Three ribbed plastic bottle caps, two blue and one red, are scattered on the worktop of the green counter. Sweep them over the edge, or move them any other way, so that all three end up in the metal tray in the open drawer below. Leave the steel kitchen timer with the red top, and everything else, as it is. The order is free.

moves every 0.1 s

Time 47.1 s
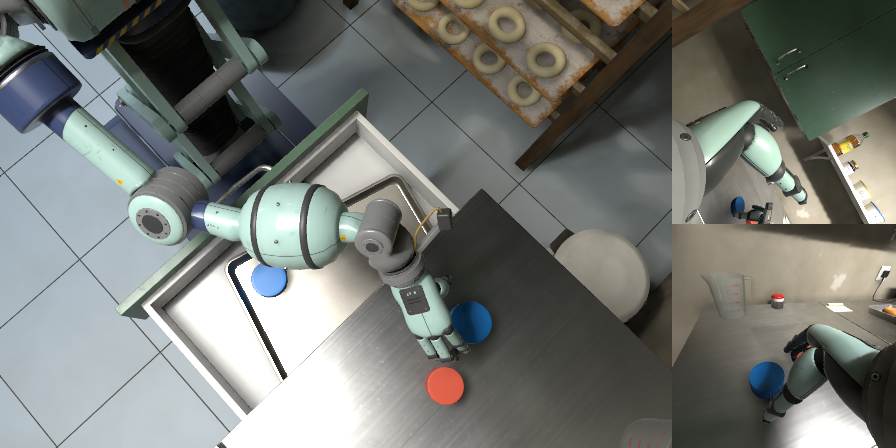C578 R540724259551586498513490401094t515493624i521601625m504602625r487602621e430707302 L534646351494484401400500506096t515512623i521394624m504394625r487393622e521729431

R509500496e515477505
R503501499500500499500e510488507
hold
hold
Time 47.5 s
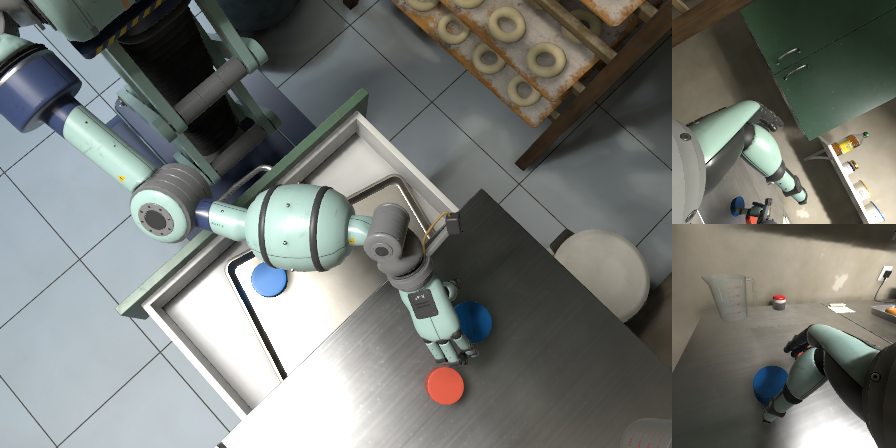C578 R543725258551586497513489401094t515493624i521601625m504602625r487602621e433703302 L534646351494484401400500506096t515512623i521394624m504394625r487393622e521729431

hold
R501506500t500502500i500497500m500496501r500497500e510488506
R506513499t500505500i500494500m500493501r500493500e513484510
R509519498t500508500i500491500m500490500r500490500e519480515
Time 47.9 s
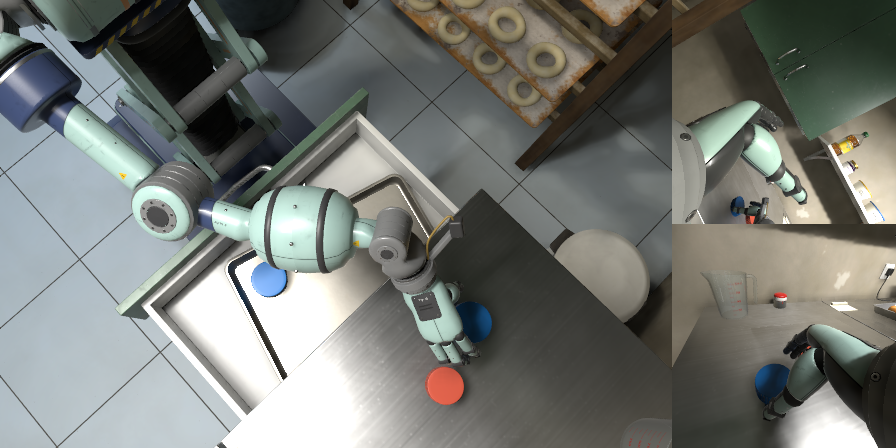C578 R545729257551586497513489401086t515496625i521597625m504597626r488597621e434701302 L534646351494484401400500506096t515512623i521394624m504394625r487393622e521729431

R509520500t500510500i500490500m500489500r500489500e522480520
R506516501t500510500i500490500m500489500r500494500e522481522
R502510503t500509500i500495500m500495500r500494500e519485520
R498504503t500503500i500495500m500496500r500495500e514487516
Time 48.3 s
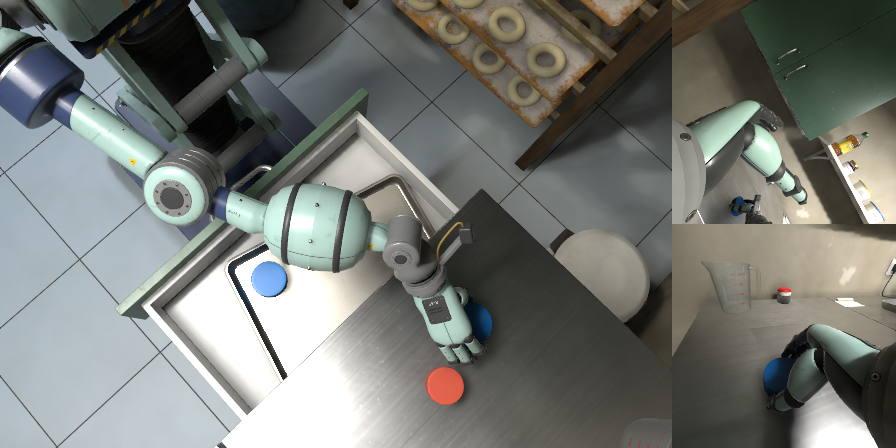C578 R549735256551586497513489401064t515507625i521586625m504586625r488589621e439697306 L534646351494484401400500506096t515512623i521394624m504394625r487393622e521729431

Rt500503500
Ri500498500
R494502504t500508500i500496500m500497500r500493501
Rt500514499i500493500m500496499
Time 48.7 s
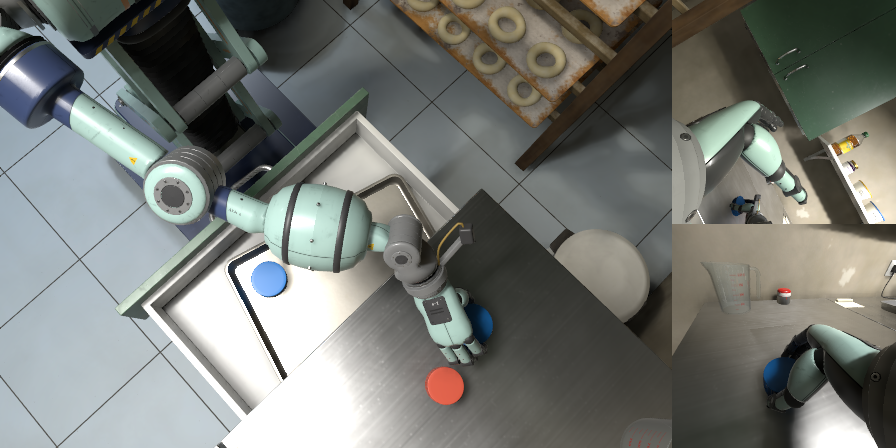C578 R549735256551586496513488401061t515509625i521584625m504585625r488586621e439696307 L534646351494484401400500506096t515512623i521394624m504394625r487393622e521729431

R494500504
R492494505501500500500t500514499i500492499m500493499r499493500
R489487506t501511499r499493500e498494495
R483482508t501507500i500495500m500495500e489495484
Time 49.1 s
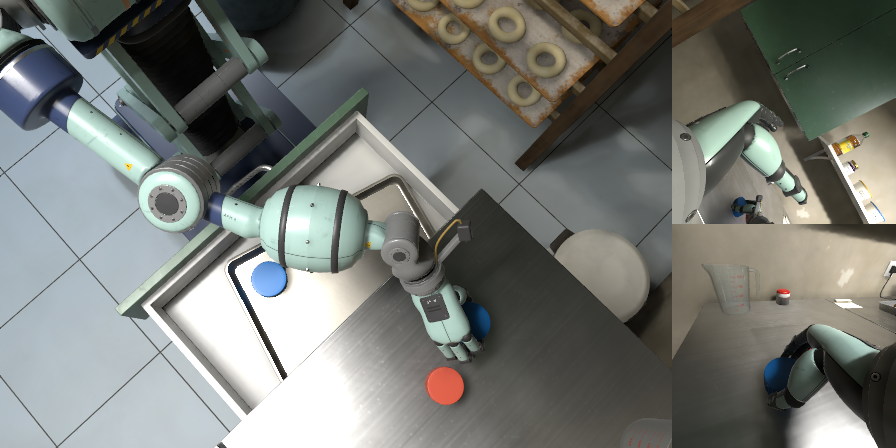C578 R547732257551586497513489401057t515511624i521582625m504583625r488579622e437696304 L534646351494484401400500506096t515512623i521394624m504394625r487393622e521729431

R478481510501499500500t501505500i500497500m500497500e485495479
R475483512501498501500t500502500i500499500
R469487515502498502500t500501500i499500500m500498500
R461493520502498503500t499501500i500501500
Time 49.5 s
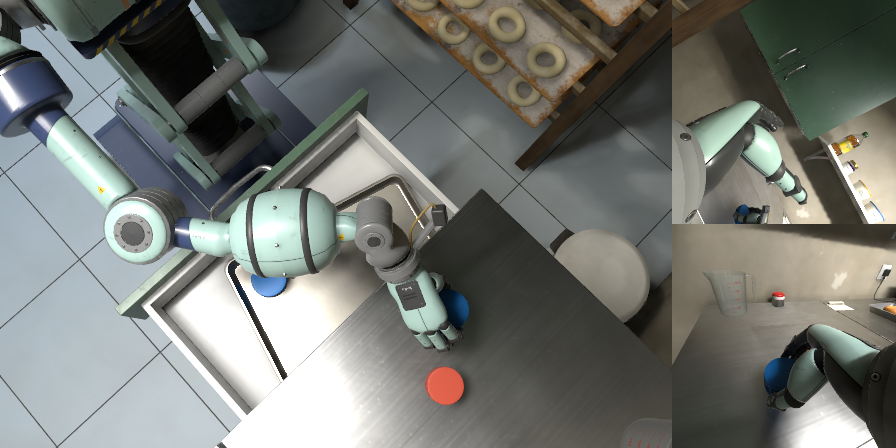C578 R536726262550587499514490402058t516510625i521582625m504583625r487578622e426697292 L534646351494484401400500506096t515512623i521394624m504394625r487393622e521729431

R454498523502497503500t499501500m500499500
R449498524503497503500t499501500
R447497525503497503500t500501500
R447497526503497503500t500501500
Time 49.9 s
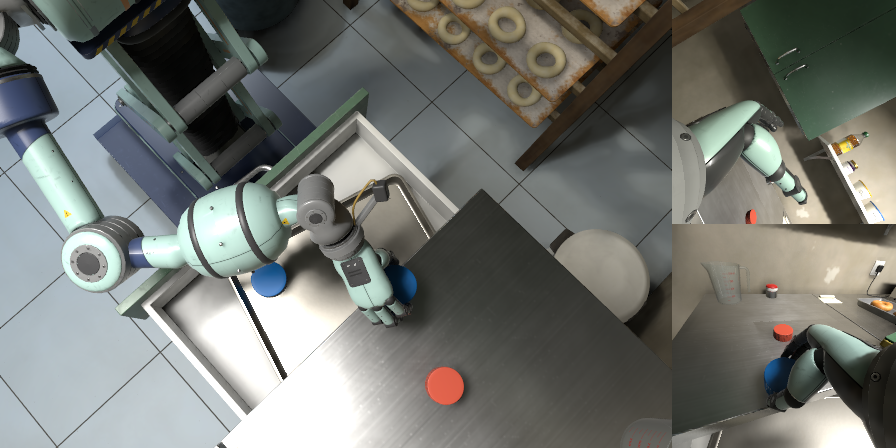C578 R516726272547588503519494402059t515509625i521582625m504583625r487578622e409704284 L534646351494484401400500506096t515512623i521394624m504394625r487393622e521729431

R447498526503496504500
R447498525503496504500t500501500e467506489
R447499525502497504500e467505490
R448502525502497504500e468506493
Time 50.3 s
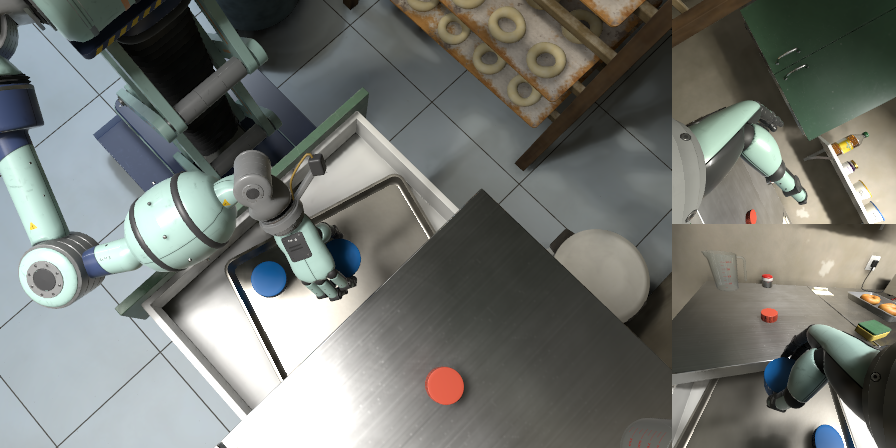C578 R494726283543590508523498403059t515508625i521582625m504583625r487578622e394707279 L534646351494484401400500506096t515512623i521394624m504394625r487393622e521729431

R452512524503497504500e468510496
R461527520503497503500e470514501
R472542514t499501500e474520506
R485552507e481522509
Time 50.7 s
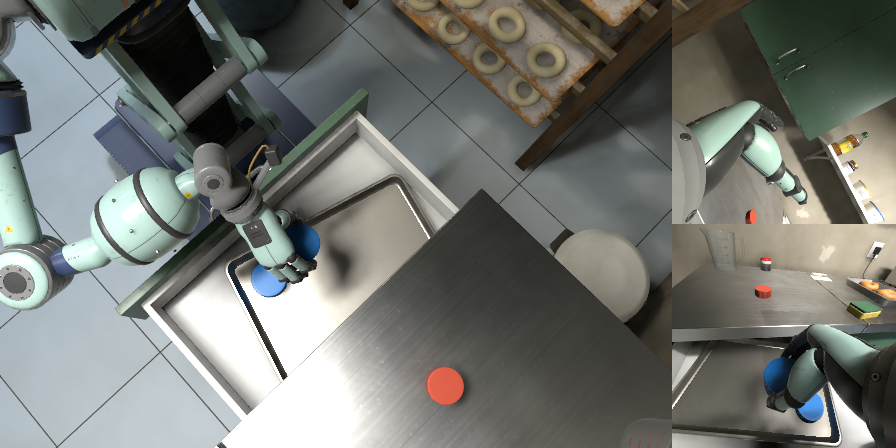C578 R480739290540591512526501404060t515508625i521582625m504583625r487578622e380713278 L534646351494484401400500506096t515512623i521394624m504394625r487393622e521729431

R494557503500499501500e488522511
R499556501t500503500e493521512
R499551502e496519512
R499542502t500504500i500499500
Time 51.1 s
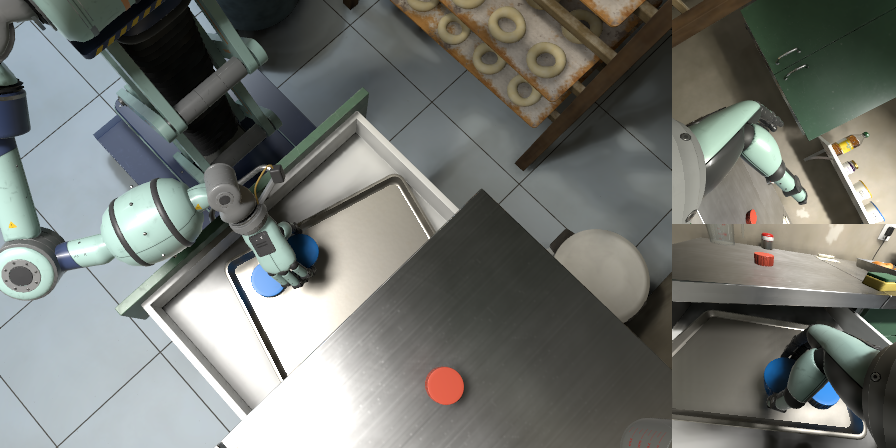C578 R479762290538591512527502404060t515508625i521582625m504583625r487578622e374722283 L534646351494484401400500506096t515512623i521394624m504394625r487393622e521729431

R499531501t500503500r500499500
R499522501
R499512501t500502500
R499505501i500501500
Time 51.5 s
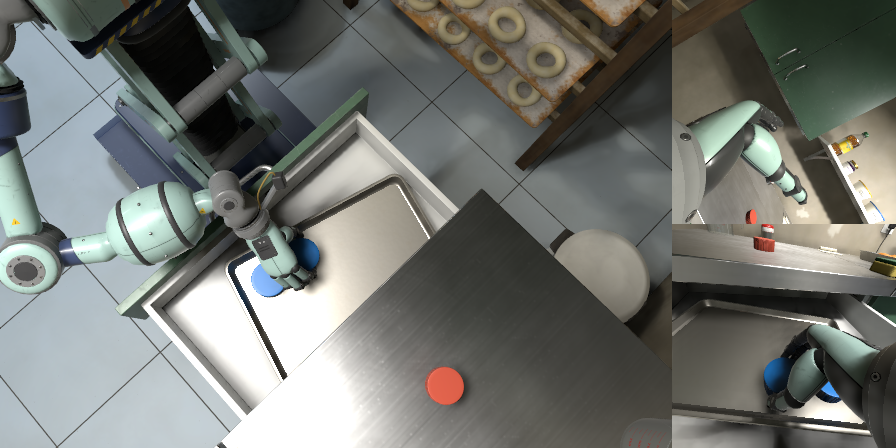C578 R479769290539591512527501404059t515508625i521582625m504583625r488577621e373725286 L534646351494484401400500506096t515512623i521394624m504394625r487393622e521729431

hold
Rt500501500
Rr499501500
Rm500499500
R499502502t500501500m500501500r500500501
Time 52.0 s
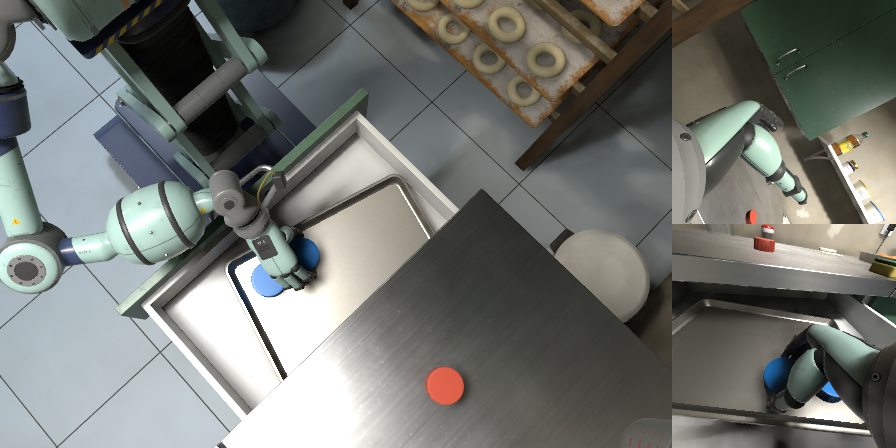C578 R479769290539591511527500404060t516508625i521583625m504583625r488577621e373726286 L534646351494484401400500506096t515512623i521394624m504394625r487393622e521729431

Rt499500500r500501501
Rt500499500i500501500m500501500
R499502501i500502500m500501500r500502500
Rt500498500i500502500m500502500
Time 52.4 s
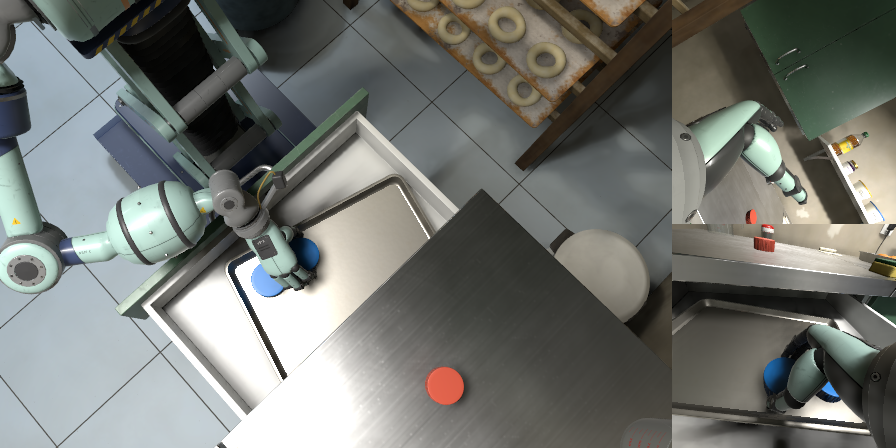C578 R479769290539591511527500404062t515507625i521584625m504584625r488578621e373726286 L534646351494484401400500506096t515512623i521394624m504394625r487393622e521729431

Rt500495500i500505500m500505500r500506500
Rt500492500i500509500m500509500r500512501
Rt500490500i500511500m500511500r499519501
Rt500494500r499520501
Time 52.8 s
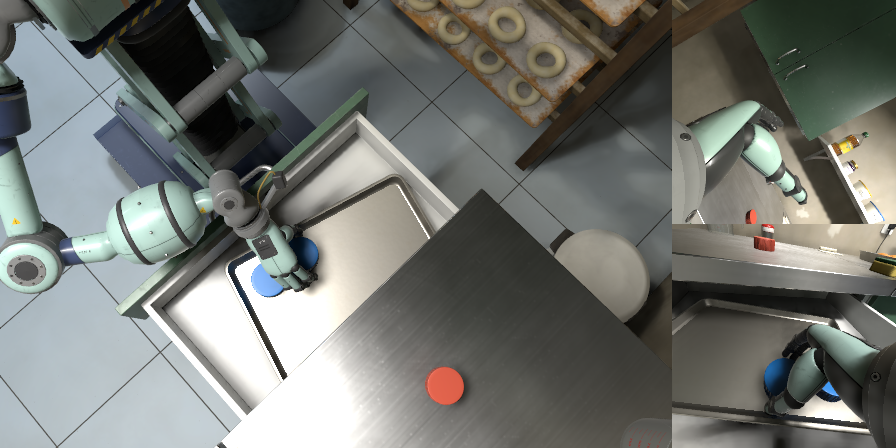C578 R479769290539591511527501404078t515500625i521593625m503593626r489585621e373726286 L534646351494484401400500506096t515512623i521394624m504394625r487393622e521729431

Rr498519499
Rr498517498
R499500501t499497499r497512498
R499494501
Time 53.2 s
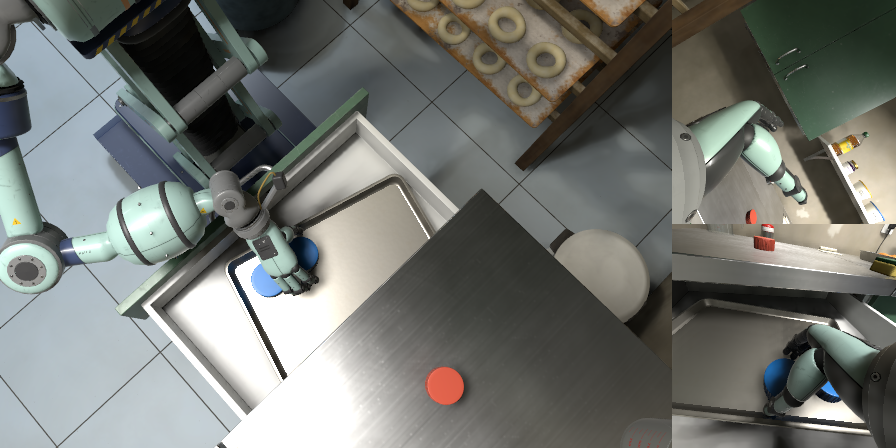C578 R479769290539591512527501404083t516499625i521596625m504597625r487607620e373726286 L534646351494484401400500506096t515512623i521394624m504394625r487393622e521729431

R499485501t499496499r498501500
R499471501t499496499r501492502e508488492
R499458501t500499500r502489502e510483489
R500448500500501499500t500501500e512481489
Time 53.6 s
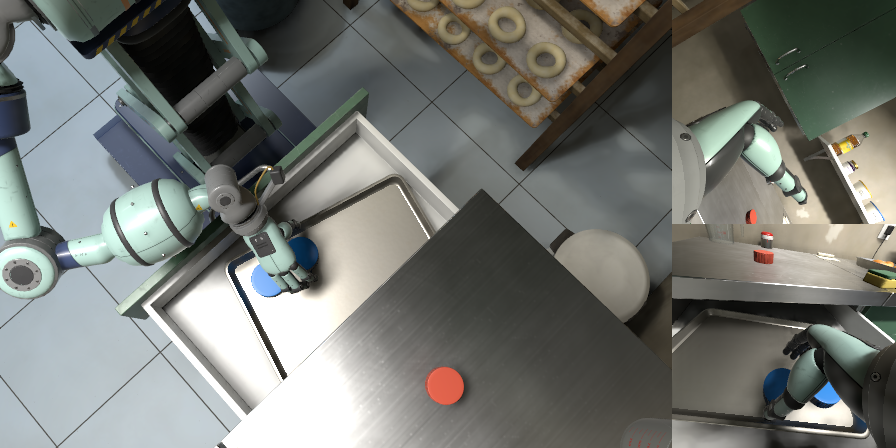C578 R479759290539591512527501404087t515495624i521596625m504597625r487602621e374722283 L534646351494484401400500506096t515512623i521394624m504394625r487393622e521729431

R500444500499501498500r501495501e513482490
R500443499499501497500e514480490
R501443498499502497500e515480490
R509448489498502496500
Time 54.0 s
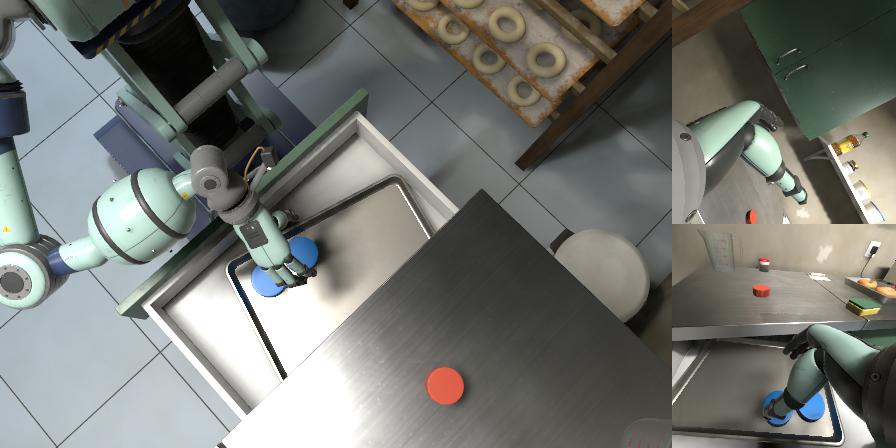C578 R479736289543590510525499403085t515496624i521596625m504597625r488597622e378713278 L534646351494484401400500506096t515512623i521394624m504394625r487393622e521729431

R520458479498502496500
R529472468498502496500
R534486462498502496500
R535496459498502496500e521492501
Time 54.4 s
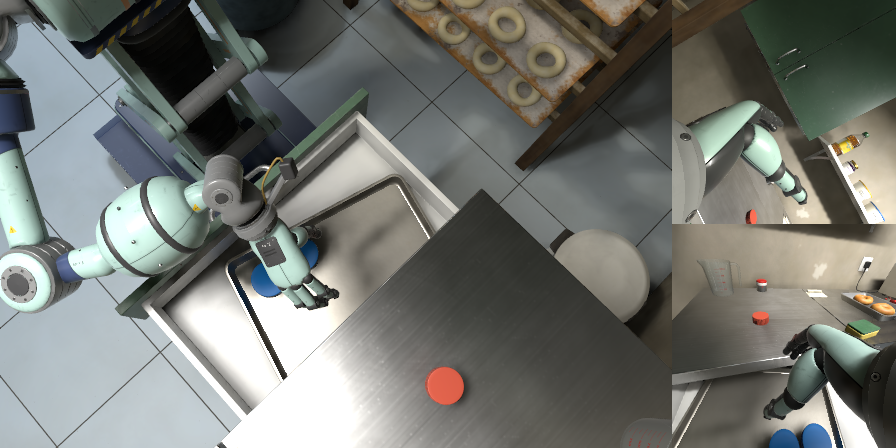C578 R491723277548588506522495403085t515496624i521596625m504597625r488597622e386708277 L534646351494484401400500506096t515512623i521394624m504394625r487393622e521729431

R535501458498502496500
R535503458498502495500
R537505458498502495500
R536504458497502495500
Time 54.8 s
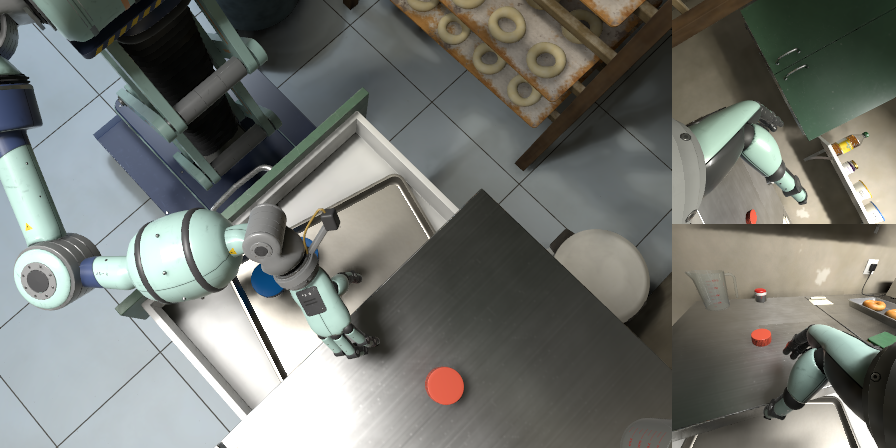C578 R506724259553585503519492402085t515496624i521596625m504597625r488597622e394706278 L534646351494484401400500506096t515512623i521394624m504394625r487393622e521729431

R536504459497502496500e536492511
R535505460497503496500e540489513
R533504462497503495500e542488515
R529504467
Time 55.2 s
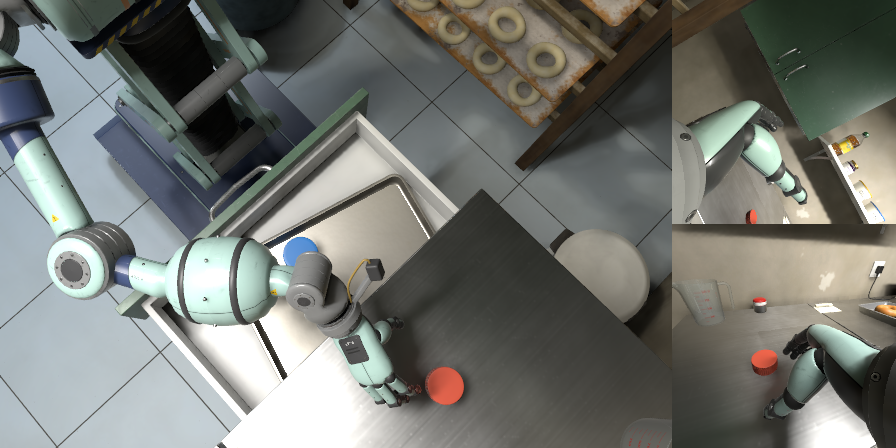C578 R522726242557582499515488402085t515496624i521596625m504597625r488597622e407702282 L534646351494484401400500506096t515512623i521394624m504394625r487393622e521729431

R523502473498501497500
R516501481
R509501488
R503501494
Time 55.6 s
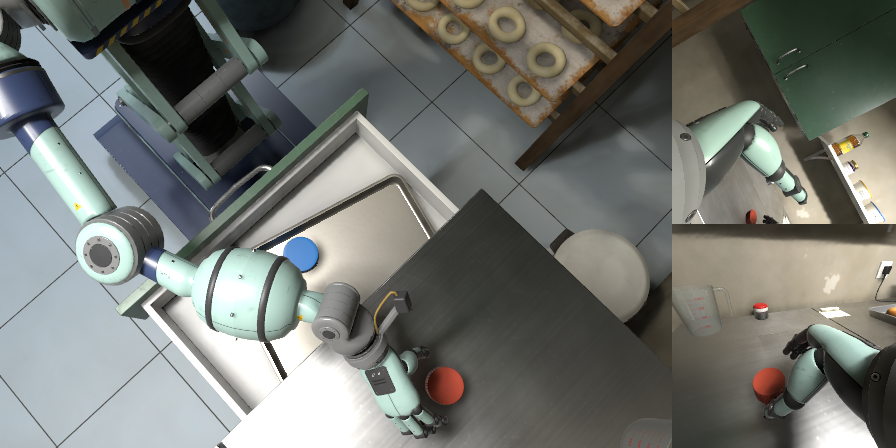C578 R530726232559581498514487402085t515496624i521596625m504597625r488597622e417698286 L534646351494484401400500506096t515512623i521394624m504394625r487393622e521729431

R500500499
R498499502
hold
Rt500502500i500499500
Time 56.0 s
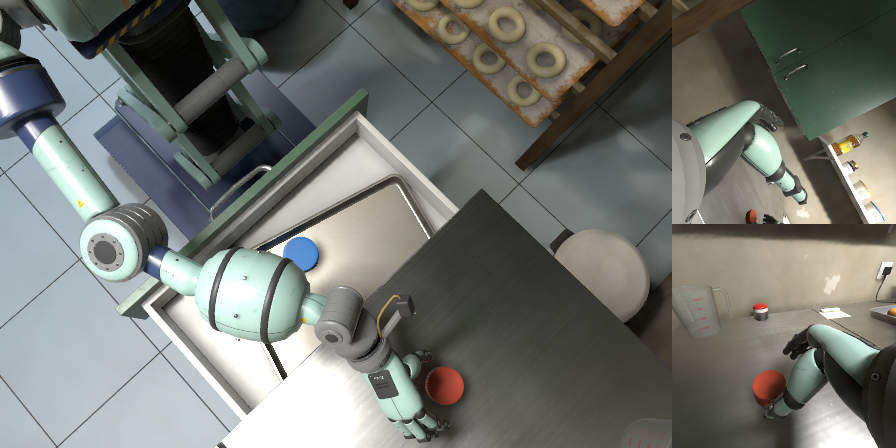C578 R531726231559580497514486402085t515496624i521596625m504597625r488597622e418698287 L534646351494484401400500506096t515512623i521394624m504394625r487393622e521729431

R501503504t500506500i500496500m500496500r500497500
R505507506499500500500t500509500i500493500m500493500r500493500
R510513507t500510500i500490500m500490500r500490500
R512517505t500511500i500489500m500489500r500489500
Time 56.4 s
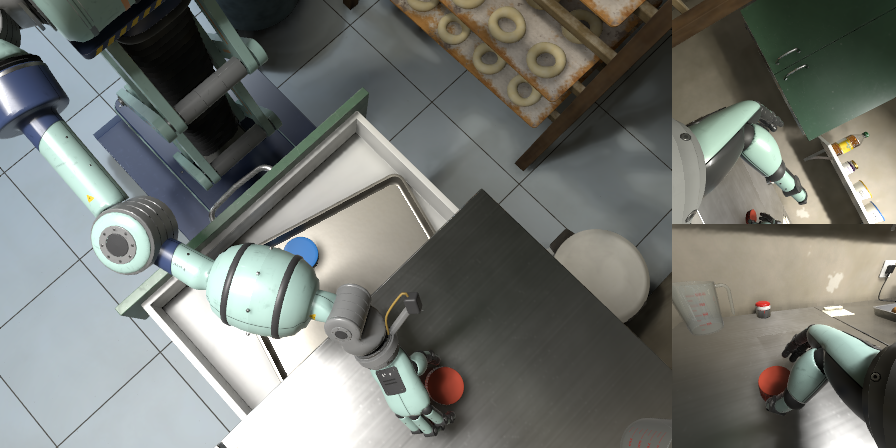C578 R534731232559581497514486402067t515506624i521587625m504588625r488589622e422698289 L534646351494484401400500506096t515512623i521394624m504394625r487393622e521729431

R510516506t500505500i500490500m500489500r500489500
R504511505t500505500i500495500m500495500r500496500
R499505504t500501500i500499500m501500500r500496500
Rt500506500i500498500m500500499
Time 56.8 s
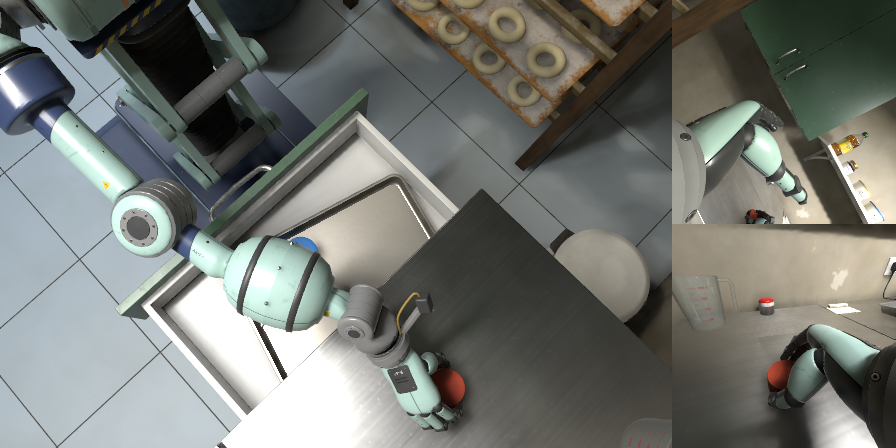C578 R538734232559580496514485402055t515512624i521581625m504582625r488582621e429696295 L534646351494484401400500506096t515512623i521394624m504394625r487393622e521729431

Rt500512499i500494499m500497499
Rt501515498i500492499m500495499
R494502506t501512499r499494500
R494498507i500493500m500494500r499493500
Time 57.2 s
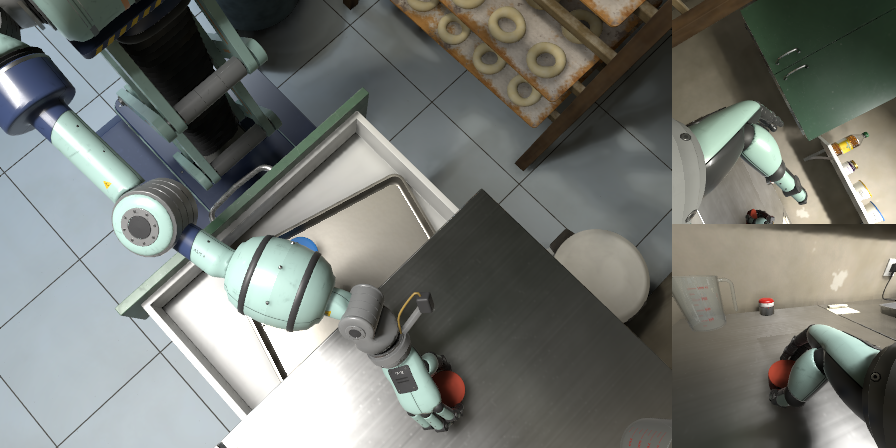C578 R538734232559580495514484402049t515516624i521579625m504581625r488581622e429696295 L534646351494484401400500506096t515512623i521394624m504394625r487393622e521729431

R494491509t500507500i500494500m500496500
R492485515t500504500i500496500e499495496
R490480521501501500500t500503500i500498500m500498500
R489480525t500503500
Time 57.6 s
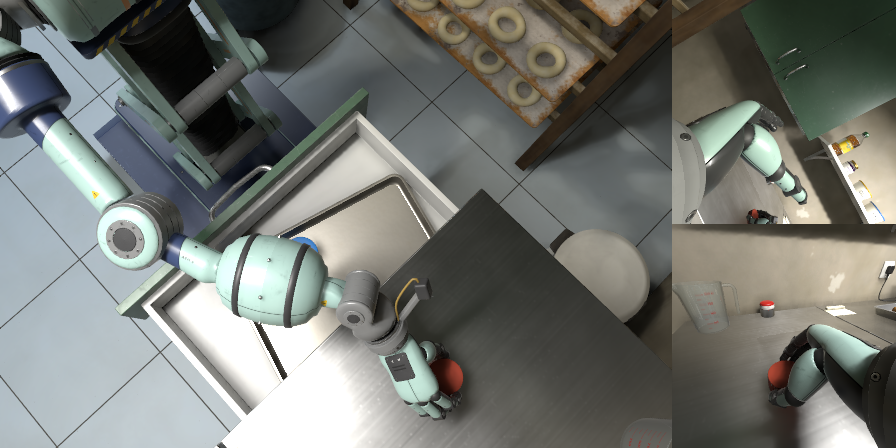C578 R536729237559581496513485402049t515515625i521578626m504580625r487575621e424697291 L534646351494484401400500506096t515512623i521394624m504394625r487393622e521729431

R488485534501503501500t500502500i500499500m500499500
R485491545502506502500i500499500
R483495553503508502500t500502500
R483497555503509502500t500502500e503509506
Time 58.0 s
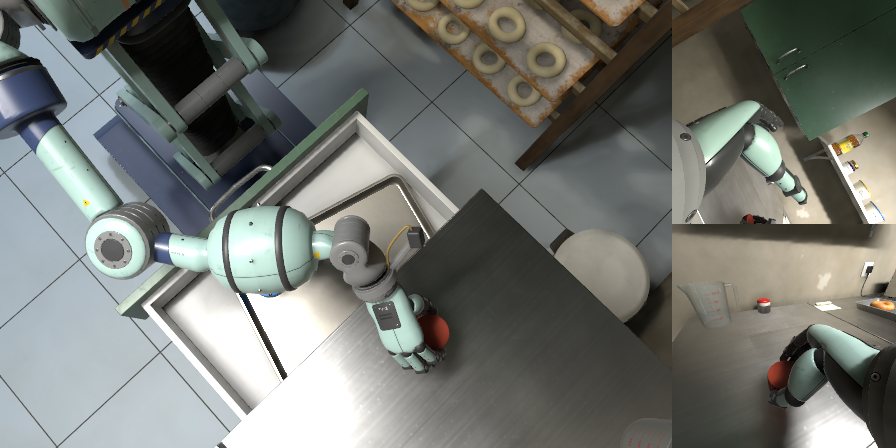C578 R531726255557582493505488401050t515514625i521578626m504580625r487575621e418702288 L534646351494484401400500506096t515512623i521394624m504394625r487393622e521729431

R482497555503509503500i499500500e507506508
R482497556504509503500t500502500e509506510
R483498555504509503500
R483498555504509503500t500501500
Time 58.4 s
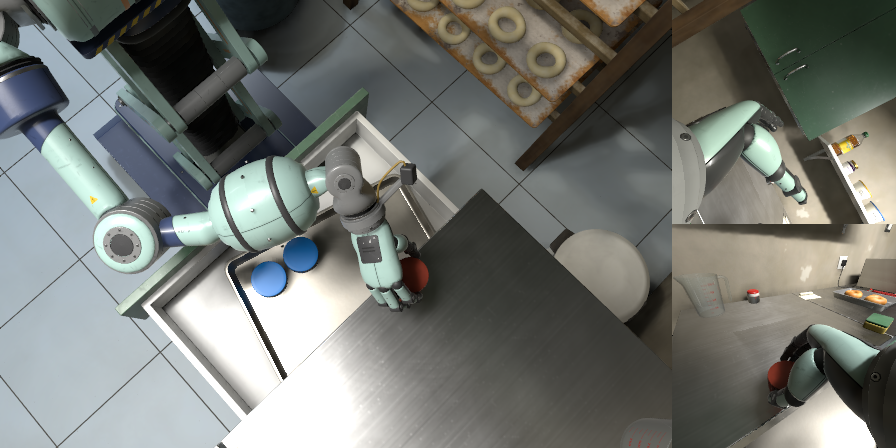C578 R524725277553584490492493401051t515513625i520579626m504580625r487575621e419705290 L534646351494484401400500506096t515512623i521394624m504394625r487393622e521729431

R483502555503508503500i501500500
R483508553503509503500e516511520
R486524544503509504500e514514521
R491538530503509504500e510519522
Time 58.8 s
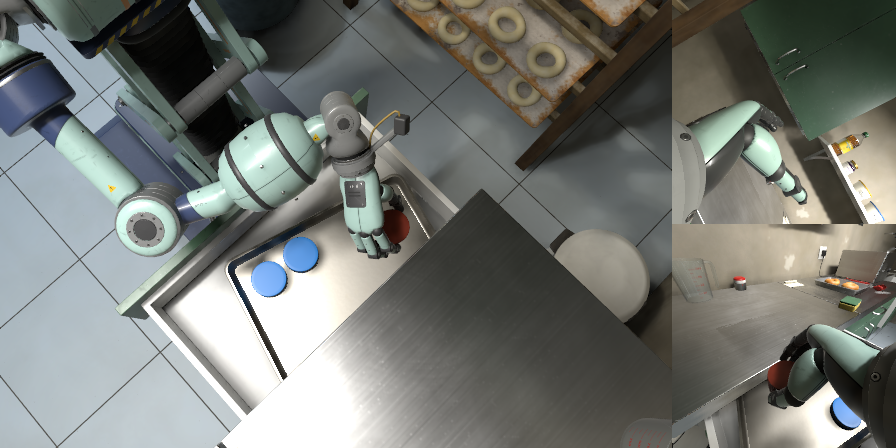C578 R518732296549586487480497402052t515513625i521579626m504580625r487575621e424710297 L534646351494484401400500506096t515512623i521394624m504394625r487393622e521729431

R495550517504509503500e506522522
R498554507504509503500e504520521
R501553500503508503500e505517521
R502551499503508503500e508511520
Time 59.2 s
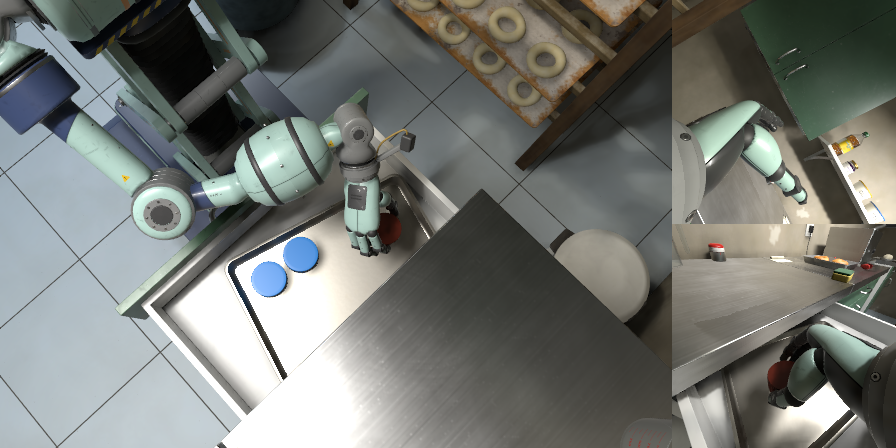C578 R518754298543589486468501405052t515513625i521579626m504580625r487575621e426719306 L534646351494484401400500506096t515512623i521394624m504394625r487393622e521729431

R503542498502506501500e509501512
R503535498e510493505
R502524497e508492502
R500516498500500500500e507494503
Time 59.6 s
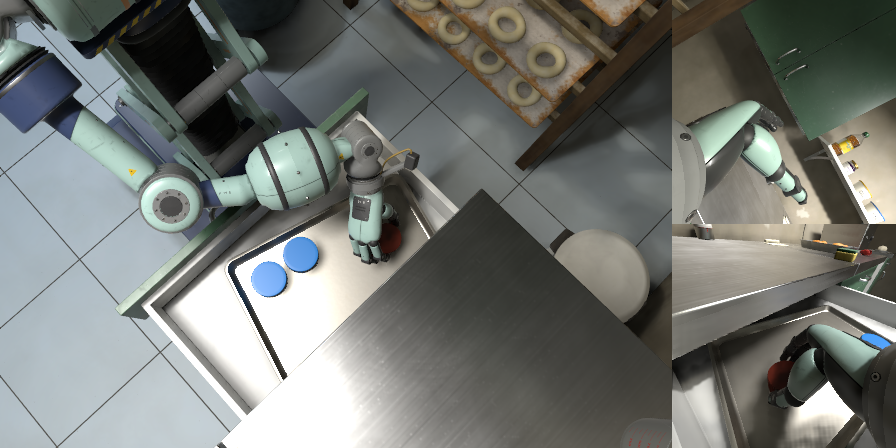C578 R519768297542590485464502407052t515513625i521579626m504580625r487575621e428719308 L534646351494484401400500506096t515512623i521394624m504394625r487393622e521729431

R499508499e506496503
R499503501r500501501
hold
hold
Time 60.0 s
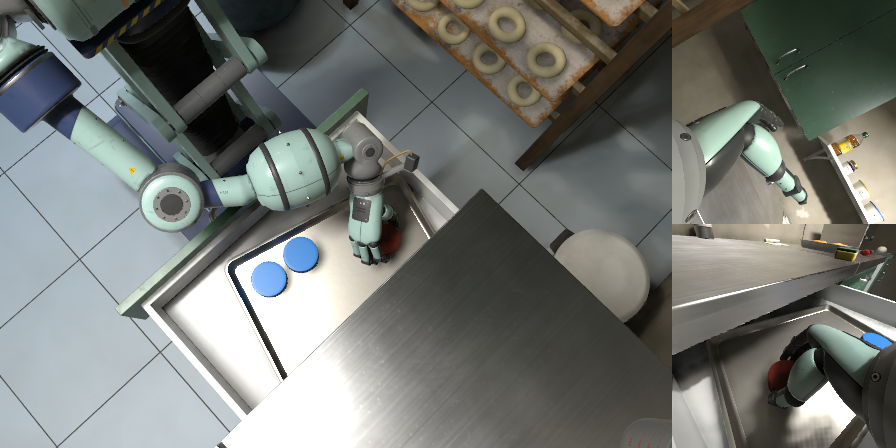C578 R519769297542590485464501407052t516513625i521579626m504579625r488574621e429718308 L534646351494484401400500506096t515512623i521394624m504394625r487393622e521729431

hold
R499502501t500501500m501500500r500501500e505496502
Rt500499500m500501500
Ri500501500
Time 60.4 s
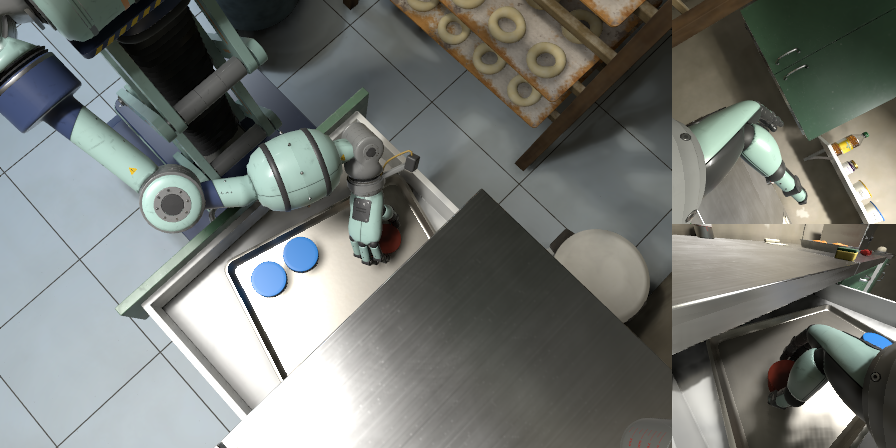C578 R519769297541590485464501407053t516512625i521579626m504580625r488574620e429716307 L534646351494484401400500506096t515512623i521394624m504394625r487393622e521729431

R499501501t500499500r500501500
R499501501t500499500i500502500m500502500r500502501
Rt500498500i500503500m500503500r500504501
Rt500495500i500507500m500506500r500509501
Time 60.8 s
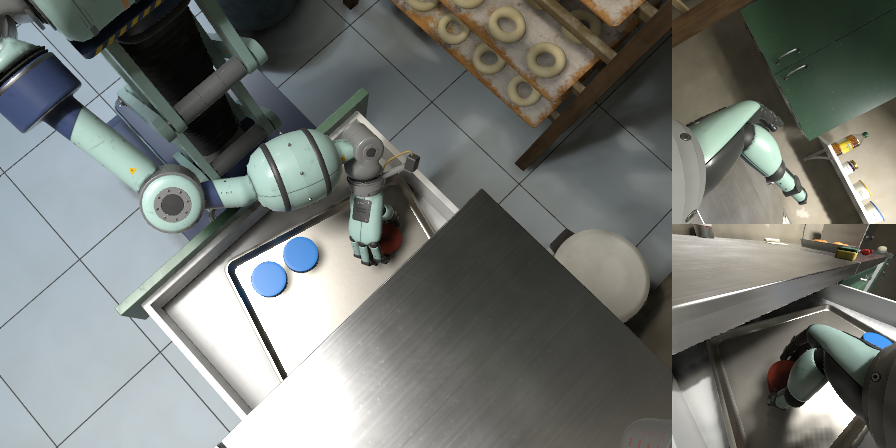C578 R519769297542590485464501407057t516510625i521581626m504582625r488575620e429716307 L534646351494484401400500506096t515512623i521394624m504394625r487393622e521729431

R499500501t500492500i500509500m500508500r500514502
R498498501t500490500i500511500m500510500r499519502e505496502
R497492501t500489500i500511500m500511500r499522500e504493499
R497484501t500490500i500510500m500510500r498524498e503491496
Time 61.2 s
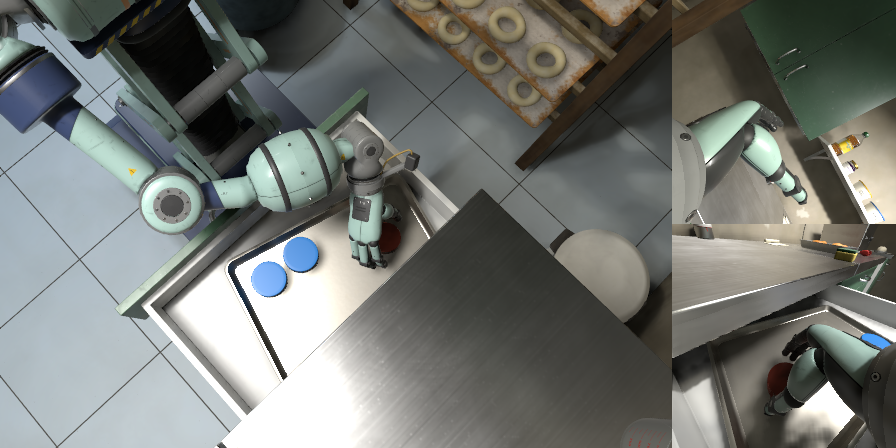C578 R519767297542590485464502407082t515498625i521595626m504594625r488597622e429715306 L534646351494484401400500506096t515512623i521394624m504394625r487393622e521729431

R496468503498496499500r499512498
R494455505496492498500r500501500
R492444503494487498500r500494501
R490444499493484498500t500501500e487476473
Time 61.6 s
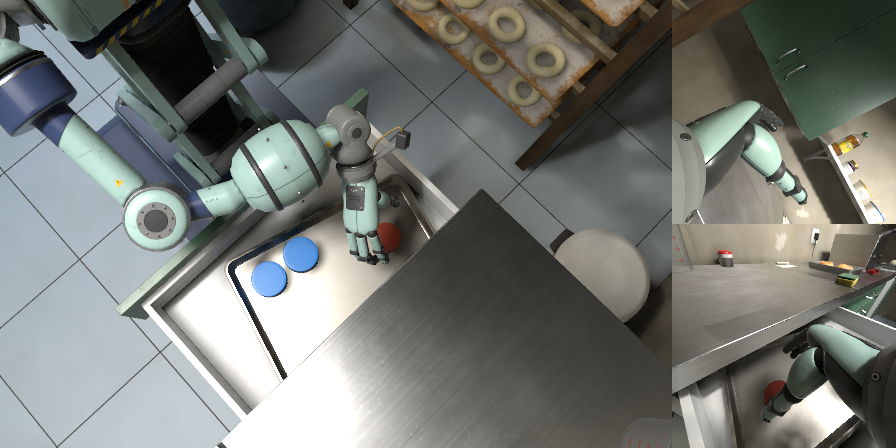C578 R517748298546588485477496403091t515494625i521599626m504599625r487602621e426710299 L534646351494484401400500506096t515512623i521394624m504394625r487393622e521729431

R490445495492484498500e485472472
R491451494493485497500e485474475
R493462495495489498500
R494476497497493499500
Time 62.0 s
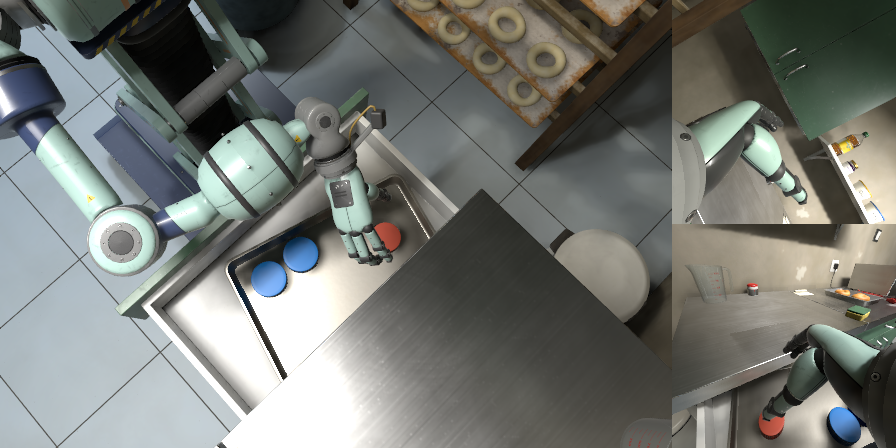C578 R514730296551585487495488401090t515495625i521599626m504599625r487600622e419699288 L534646351494484401400500506096t515512623i521394624m504394625r487393622e521729431

R497487499498496500500
hold
hold
hold
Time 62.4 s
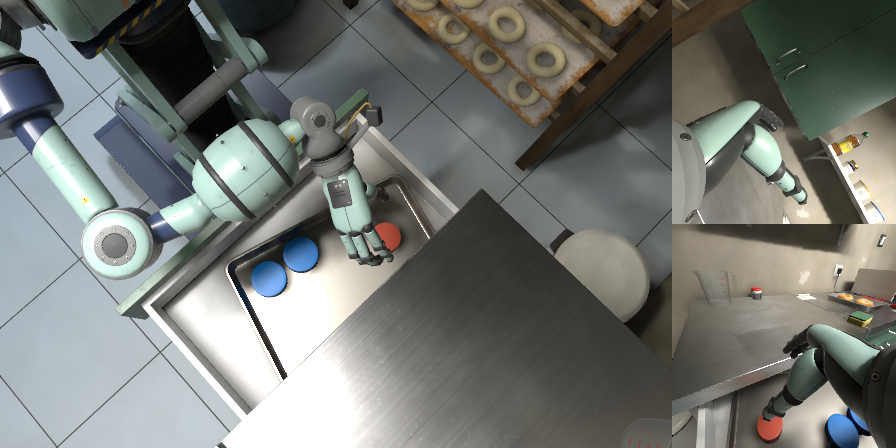C578 R513729295551585487497486401090t515495625i521599626m504599625r487600622e418698286 L534646351494484401400500506096t515512623i521394624m504394625r487393622e521729431

hold
hold
hold
hold
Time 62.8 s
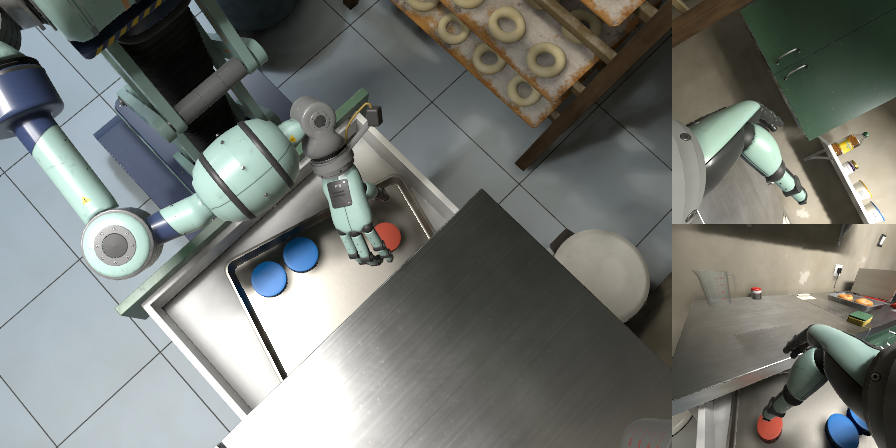C578 R513729295551585487497487401090t515495625i521599626m504599625r487600622e418698286 L534646351494484401400500506096t515512623i521394624m504394625r487393622e521729431

hold
hold
hold
hold
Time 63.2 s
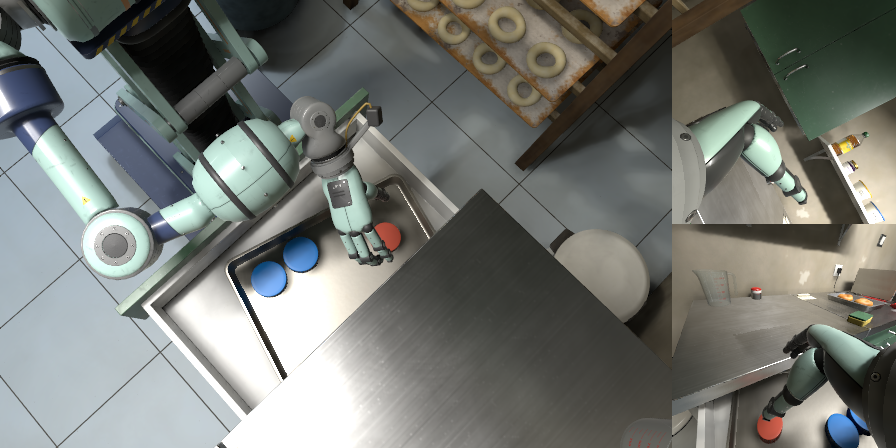C578 R513729295551585487497487401090t515495625i521599626m504599625r487600622e418698286 L534646351494484401400500506096t515512623i521394624m504394625r487393622e521729431

done
